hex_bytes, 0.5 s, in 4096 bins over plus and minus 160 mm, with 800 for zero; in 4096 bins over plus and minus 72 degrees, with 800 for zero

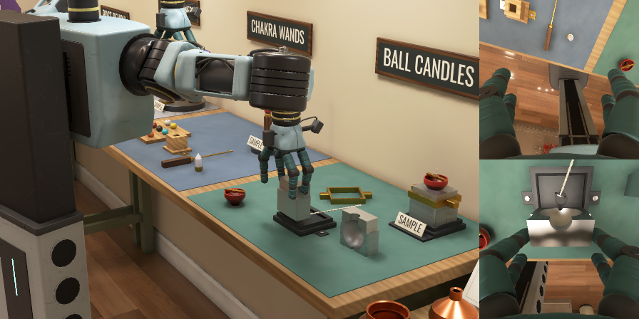R 92 538 1395, 0 100 1, 52 0 -86, 65, tips 19 -38 131, 19 43 131, -19 52 131, -19 -52 131. L -166 347 1758, 0 100 0, 73 0 -69, 112, tips 19 66 131, 19 -66 131, -19 -66 131, -19 66 131. Camera 643, 0 33 94, 100 1 0

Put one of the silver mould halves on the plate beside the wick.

85880389B7FC8158008DF800800800800800800800800800800800800800800800800800800000800800800800800800800800800800800800
